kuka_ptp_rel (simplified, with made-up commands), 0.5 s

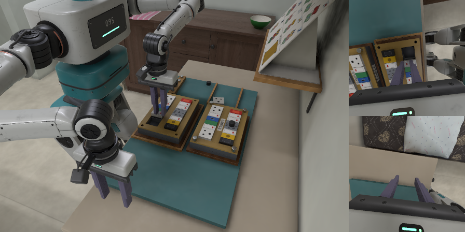R joints 80 79 -78 105 -91 92 -66, 408 -427 101, 0 0 -100, -100 -3 0, 56. L joints 100 3 -100 100 97 -79 7, 353 -57 90, 2 0 -100, -100 -3 -2, 19. Torso joints 352. Base. Camera 683 -689 658, -30 71 -64, 92 39 0

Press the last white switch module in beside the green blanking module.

R: PTP_REL {A1 -0.02, A2 0.02, A3 -0.01, A4 0.09, A5 -0.03, A6 -0.03, A7 0.07}
L: PTP_REL {A1 0.33, A2 0.17, A3 0.74, A4 1.59, A5 0.88, A6 -0.69, A7 1.27}
L: GRIP(19.6)
